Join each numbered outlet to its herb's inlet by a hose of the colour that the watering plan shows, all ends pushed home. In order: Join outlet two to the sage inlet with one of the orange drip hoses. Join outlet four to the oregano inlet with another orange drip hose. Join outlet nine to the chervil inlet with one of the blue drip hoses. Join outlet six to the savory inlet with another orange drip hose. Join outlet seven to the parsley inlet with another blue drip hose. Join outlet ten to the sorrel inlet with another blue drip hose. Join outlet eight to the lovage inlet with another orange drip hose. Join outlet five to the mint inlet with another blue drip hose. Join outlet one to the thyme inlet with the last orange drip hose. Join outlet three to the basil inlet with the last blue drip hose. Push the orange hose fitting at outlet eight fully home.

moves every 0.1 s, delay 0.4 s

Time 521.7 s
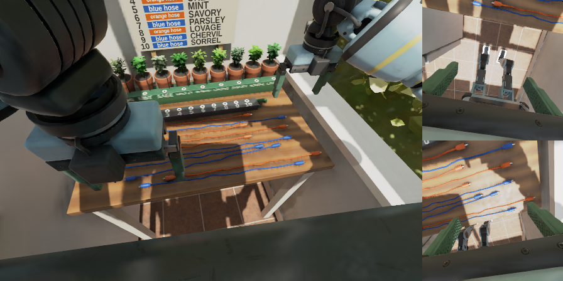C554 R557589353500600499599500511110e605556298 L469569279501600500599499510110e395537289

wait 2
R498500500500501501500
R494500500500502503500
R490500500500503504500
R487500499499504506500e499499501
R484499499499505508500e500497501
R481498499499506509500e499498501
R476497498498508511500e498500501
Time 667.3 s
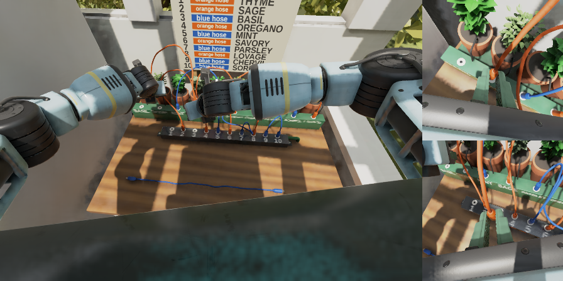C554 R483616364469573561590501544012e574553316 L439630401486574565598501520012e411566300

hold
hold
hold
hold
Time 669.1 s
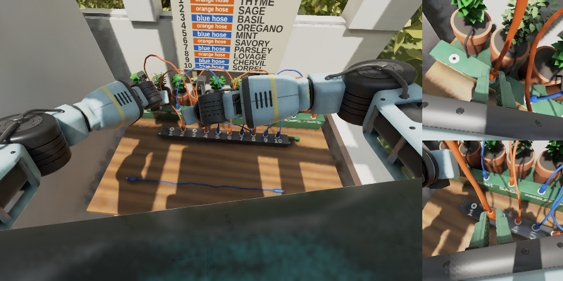C554 R481620366469571563590500544012e570559317 L440636402486571569598500520012e413572299

L501505501
L500506500
L500506500
L500505500
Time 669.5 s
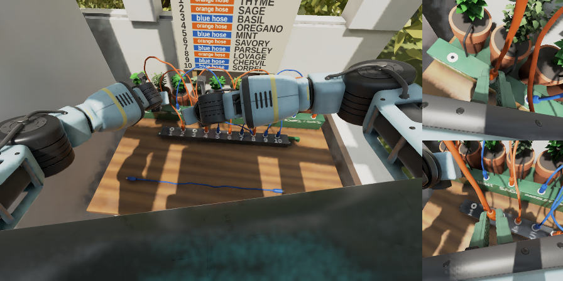C554 R481620366469571563590500544012e570559317 L440638402487571569598499520012e415573299

L500506500
L500507500
L500508500
L500510500
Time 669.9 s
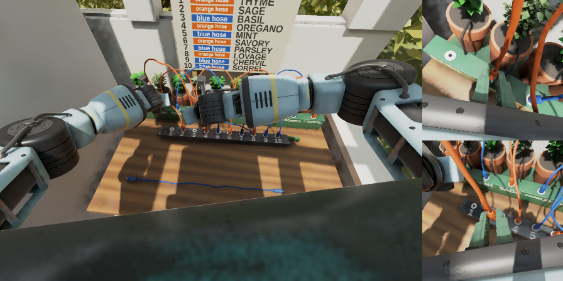C554 R481620366469571563590500544012e570559317 L440641402487571569598499520012e416574299

L500511500
L500511500
L500508500
hold
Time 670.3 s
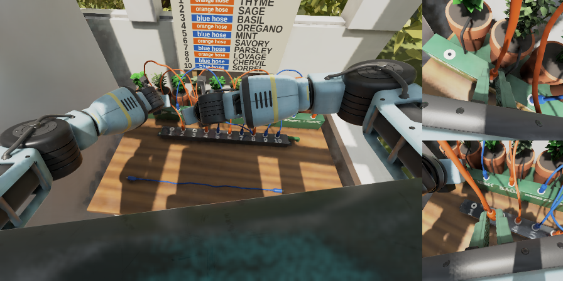C553 R481620366469571563590500544012e570559317 L440642403486571569598499520012e417575299

L500506500
L500503500
L500501500
L500500500
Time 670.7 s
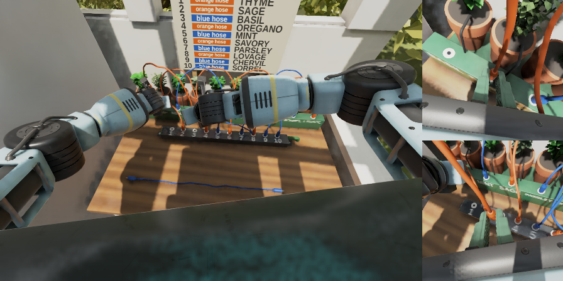C553 R481620366469571563590500544012e570559317 L440643403486571570598499520012e418576299

L500499500
hold
hold
hold
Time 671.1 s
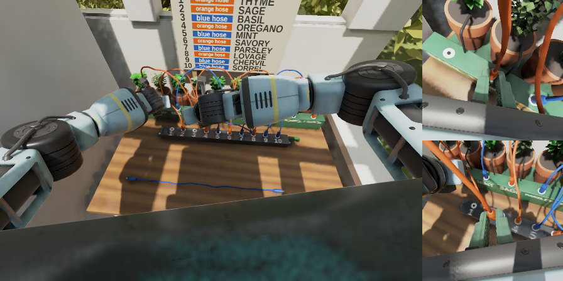C554 R481620366469571563590500544012e570559317 L440643402487571569598499520012e418576298

hold
hold
hold
hold
L500500500
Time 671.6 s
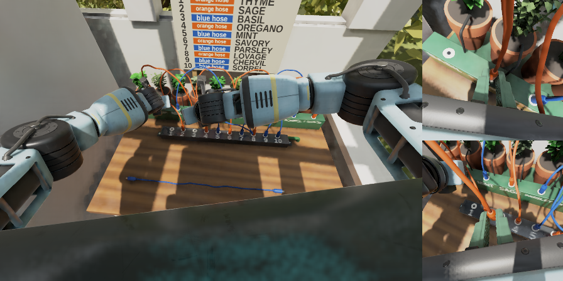C554 R481620366469571563590500544012e570558316 L440643402487571569598499520012e418576298

hold
hold
hold
L500500500500500500514
hold
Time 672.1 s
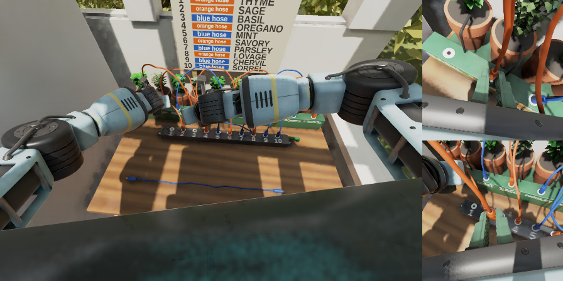C554 R481620366469571564590500544012e570558317 L440643402487572569598499520012e418576298

hold
hold
L500499497
L501491488498503502500
L501483480495506506500
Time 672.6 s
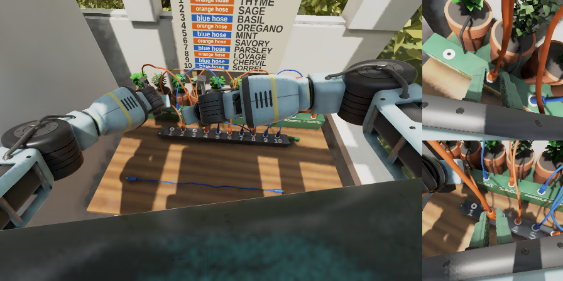C554 R481620366469571563590500544012e570559317 L440642402487571569598499520026e418576299

L499485479491511510500
L498490482488515514500
L497493484487516516500
L497494485487516517500
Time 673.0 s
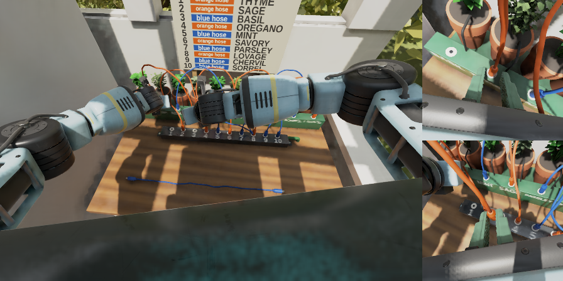C554 R481620366469571563590500544012e570559316 L440640399487572568599502517026e414575298

L496494485488515518500e501484504
L496494484489514519514e503484504
L496494484489513519500e504486504
L495495484488512519500
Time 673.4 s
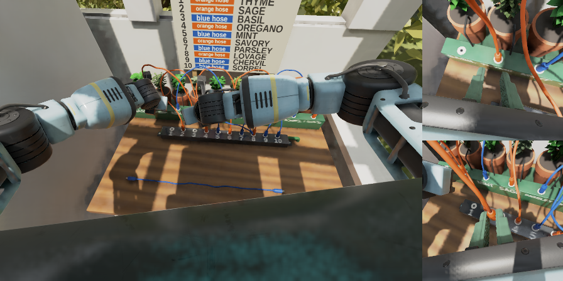C554 R481620366469571563590500544012e570559317 L439635391484579559597524494026e407568298

L495495484487512520500
L495494485488510518500
L497497491493505510500
L499500497497502503500
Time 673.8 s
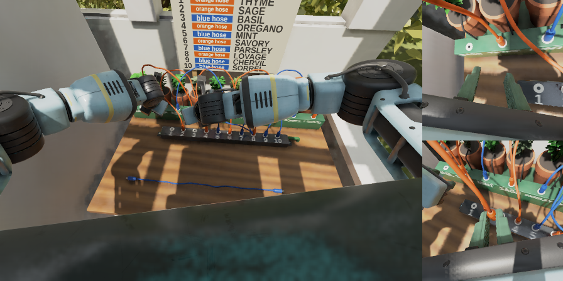C554 R481620366469571563590500544012e570559317 L437633385472582550582547469040e407561300

hold
hold
B499500502
B491497513
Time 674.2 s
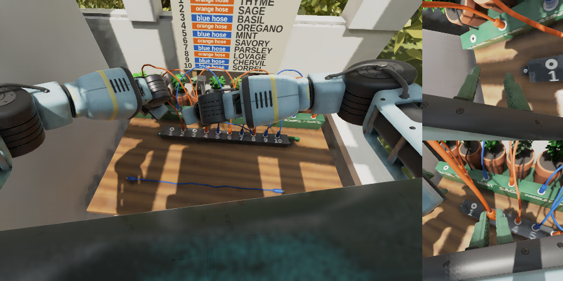C554 R481620366469571563590500544012e570559317 L435631380461581543567558453040e410558301

B478493530
B465490546
B460488553
B463489550
B473492536
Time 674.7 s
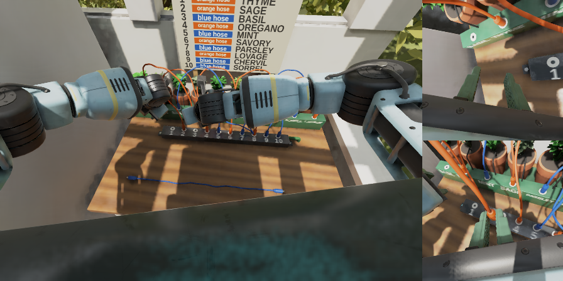C554 R481620366469571563590500544012e570558316 L436632379461581543567557452040e411558300

B488496517
hold
hold
hold
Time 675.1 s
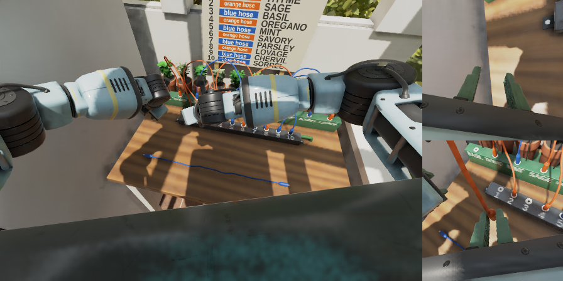C553 R481620367469571564590500544012e570559318 L435631380461581544567557453040e410558302

hold
hold
hold
hold
